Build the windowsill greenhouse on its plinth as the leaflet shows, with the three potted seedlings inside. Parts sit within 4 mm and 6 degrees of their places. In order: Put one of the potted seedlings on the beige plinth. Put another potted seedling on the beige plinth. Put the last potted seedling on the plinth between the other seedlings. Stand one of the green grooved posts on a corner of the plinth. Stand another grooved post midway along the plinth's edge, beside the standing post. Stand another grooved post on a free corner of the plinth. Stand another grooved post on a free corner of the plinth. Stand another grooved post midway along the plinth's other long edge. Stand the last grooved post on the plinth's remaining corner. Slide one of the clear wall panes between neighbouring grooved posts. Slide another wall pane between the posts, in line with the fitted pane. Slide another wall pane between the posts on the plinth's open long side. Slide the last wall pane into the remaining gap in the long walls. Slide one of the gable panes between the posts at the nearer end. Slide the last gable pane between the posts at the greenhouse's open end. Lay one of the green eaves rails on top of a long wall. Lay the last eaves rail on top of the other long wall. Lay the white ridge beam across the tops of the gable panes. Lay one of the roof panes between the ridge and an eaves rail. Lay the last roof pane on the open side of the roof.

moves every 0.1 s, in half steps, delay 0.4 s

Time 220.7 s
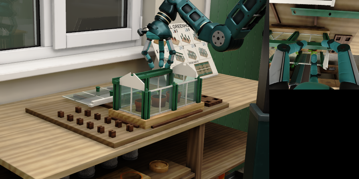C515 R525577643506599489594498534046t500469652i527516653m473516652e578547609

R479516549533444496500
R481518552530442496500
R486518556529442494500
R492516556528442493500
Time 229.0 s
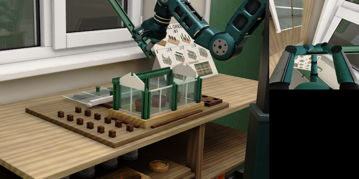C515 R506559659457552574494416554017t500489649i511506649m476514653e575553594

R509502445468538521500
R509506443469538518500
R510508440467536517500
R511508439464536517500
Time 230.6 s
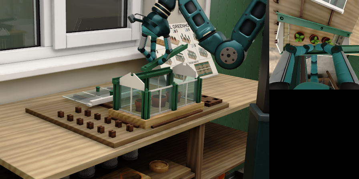C515 R517567604498597524588490547017t500489649i511506649m476514653e577557583

R502502496499502498500
R508518470485512494500
R515534446473520489500
R516540453475518489500
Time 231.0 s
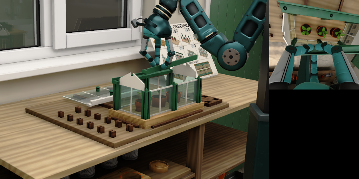C515 R519569598502599513591493540017t500489649i511506649m476514653e578557582

R511538473485512492500
R504524489
R500508497
hold
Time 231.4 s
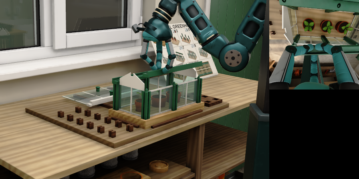C515 R521574590508600499595493532017t500489649i511506649m476514653e581559580

hold
R498502501504496502500
R495506504510494502500
R494506502511494501500
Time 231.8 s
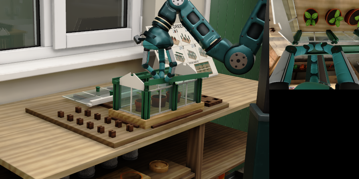C515 R522578588510599495595492529017t500489649i511506649m476514653e583559579

R494506502511494501500
R497506503
R498506501i498499499
R498508501
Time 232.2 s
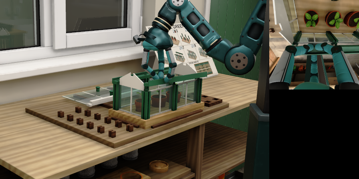C515 R522579588509600499595491531017t500489649i511506649m476514653e583560578

R498510501
R501514502
R500516500
R500518500
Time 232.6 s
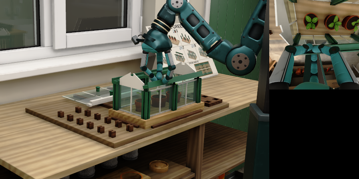C515 R521580589509600503594490532011t500487650i503502644m479512652e583560578

R501520502
R501520502
hold
hold
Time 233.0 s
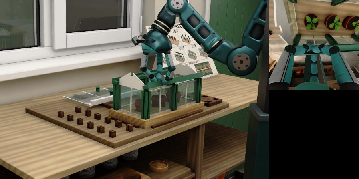C515 R521580589508600503594491532011t500487650i503502645m479512651e584560578

R501508502
R501498502
R498498501
hold
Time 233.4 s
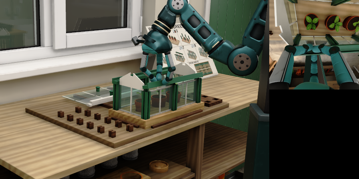C515 R521580589508600503594492532011t500487649i503502645m478513651e584560578

hold
hold
R503498500505500506500
R502496499511500509500
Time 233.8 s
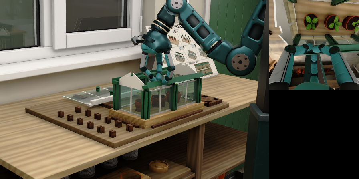C515 R521580589509600503594490532011t500486650i503502645m479512651e584560578

R502496499512500511500
R503498497512500511500
R503498497512500511500
R503498497511500509500
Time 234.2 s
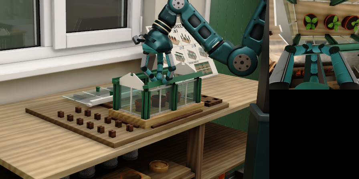C515 R521580589507600506595492531011t500486651i503502645m479512651e584560577

R502498499509500508500
R502498499509498508500m516490493
R499498498509498508500
R499498498505500506500
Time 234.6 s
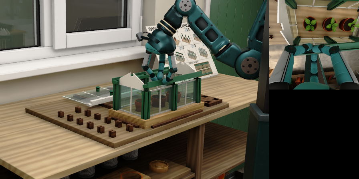C515 R522579588499599515595496530011t500486651i503502645m480512651e589562575

R502502499503500503500
R500506500
R498508501
R498508501
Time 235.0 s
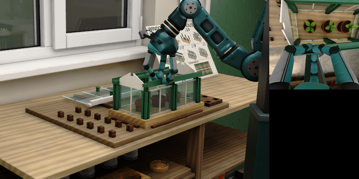C515 R522579588494597522596500529011t500485651i503502645m480512651e593563573

R500510500
R500512500
R500510500
R500508500
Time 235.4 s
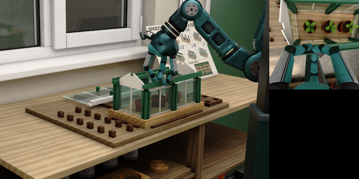C515 R522580588493597522596500529011t500485651i503502645m480511651e595563572

Rt500508495m516490493
Rm516489493
Rm516489493
Rm516489493
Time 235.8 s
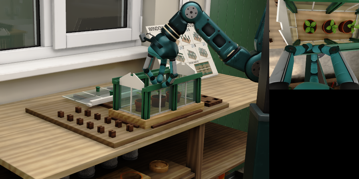C515 R522582588493597522596500529011t500486651i503502645m480512651e596563572

Rm517489492
R500500500500498500500m517489492
Rm517489492
Rm517489492
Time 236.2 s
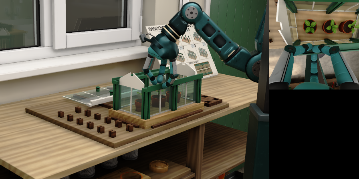C515 R522582588493597522596501529011t500486650i503502645m479512652e596564572

Rm516489492
Rm517488492
R500500500m517488492
Rm516488492
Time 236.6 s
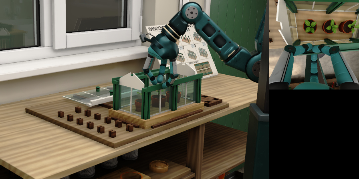C515 R522582588493597522596501529011t500486650i503502645m479512652e596564572

Rm516488492
Rm516488492
R498500501500500500500t500505498m510493496
Rt500501500m502499500
Rt500499500m499500500
Rt500498500i502501500m499501500
Rt500497500m499501500
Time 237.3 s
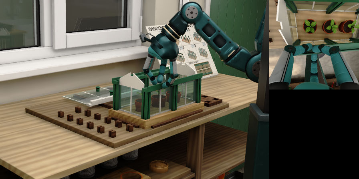C515 R522582588493597522596501529011t500486650i503502645m479512652e596564572

Rt500497500i503502501m498501500
Rt500490501i512507504m494504500
Rt500489501i517510506m493504500
Rt500490501i516509506m495503500
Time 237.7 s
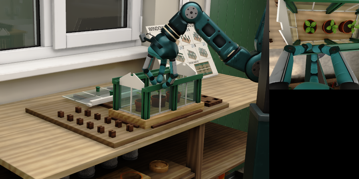C515 R521582588493597522596501529015t500484651i504502645m477513652e596564572

Ri512507504m499501500
Rm502499500
Ri504502501
Rm502499500
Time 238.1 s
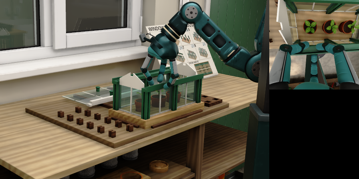C515 R521582588493597522596501529035t500474652i516509649m472516652e596564572

Rt500499501
R502496499i501501500
R502482499
R498472504
R492470512
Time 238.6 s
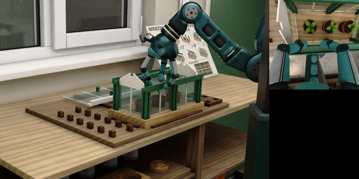C515 R521582588493597522596501529043t500471652i525514652m473516652e596564572

R483472527
R469480547
R465490552499500498500
R480496529
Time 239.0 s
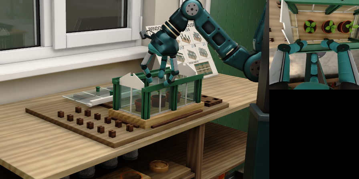C515 R522578588493597522596501529044t500470653i526515652m473515652e594563572

R495498509
hold
hold
hold
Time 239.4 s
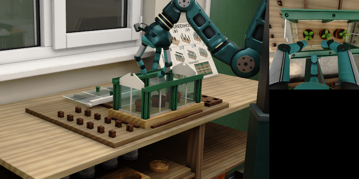C515 R516574597493597522596500529044t500470653i526515652m473515652e586561576

R477498529t500503499i499500500m501499500
R456496560497500500500
R445496577496500501500t500506498i493496498m507496498
R443498581494500502500t500502500i497498500m503498500
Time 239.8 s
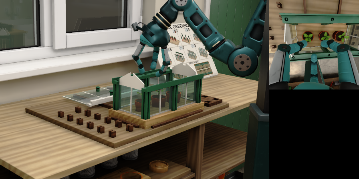C515 R515574598493597522596500529044t500470653i526515652m473515652e585560577

R442502580493500504500t500504499i495497498m505497498
R443508579491500505500t500499501i501500501m499500501
R445522575490500503500t500503499i496498499m504498499
R445534572488498505500t500498501i502501501m498501501
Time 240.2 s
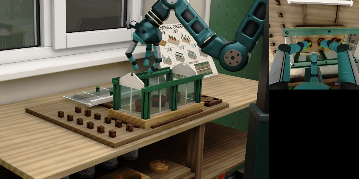C515 R508573608493598520596501529040t500473652i525514652m475514652e578557583

R450550565487498506500t500499501i501501501
R457564557487498506500m498501501
R466576544490498506500
R476578528490500506500
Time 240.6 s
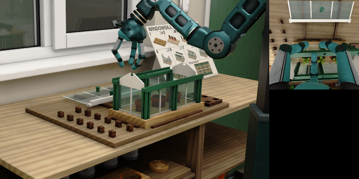C515 R495576625492599513596504528033t500475652i521512651m478512652e568549594

R489566515491500505500
R495548507
R498526501
R499508498498500501500
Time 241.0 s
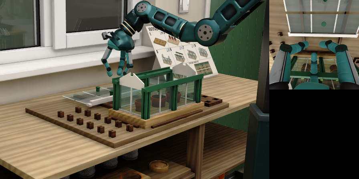C515 R485591638488599502595511529036t500474653i523513652m477513652e562540605

hold
hold
R495520504
R491540505
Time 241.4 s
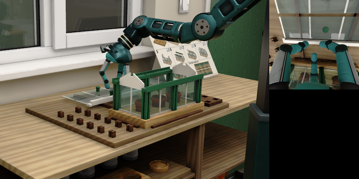C515 R484599640487599499595513529036t500474653i523513652m477513652e561538606

R493542504
R497532503
R500518500
hold
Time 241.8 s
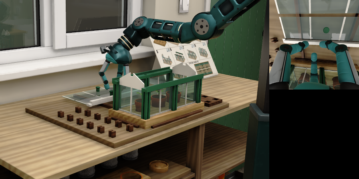C515 R483601640486599498595514529036t500474653i523513652m477513652e560537607

hold
Rt500503500i498499500m502499500
Rt500506500i496498500m504498500
Rm504498500
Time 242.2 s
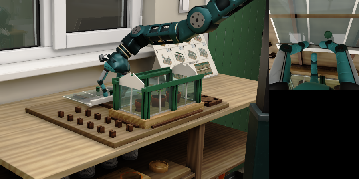C515 R482608640487599498595513528036t500474653i523513652m477513652e557533609

Rt500506500i496498500m504498500
Rt500506500i496498500m504498500
Rt500506500i496498500m504498500
Rt500506500i496498500m504497500
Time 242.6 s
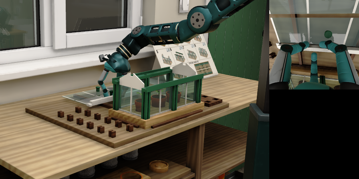C515 R482608640486599498595514529032t500476653i521512652m479512652e558533609

Rt500506500i496498500m505497500
Rt500500499i496498500m500500499
Rt500499499i496497500m500500499
Ri495497500
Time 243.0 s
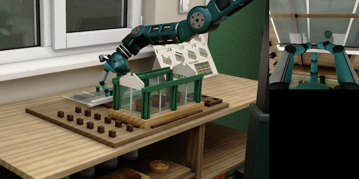C515 R482608640486599498595514529019t500484653i516509652m483510653e558533609

Rt500506499i496498498m507496498
Rt500511496i491495494m513492494
Rt500515493i486492490m519489490
Ri486492491m519489489
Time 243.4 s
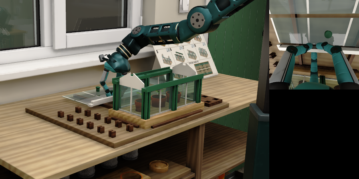C515 R482608640487599498595514529016t500485653i513507653m483510653e558533609

Rt500509495i489494493m520488488
Ri490495494m519489489
Ri490496494
Ri490496494m520489489
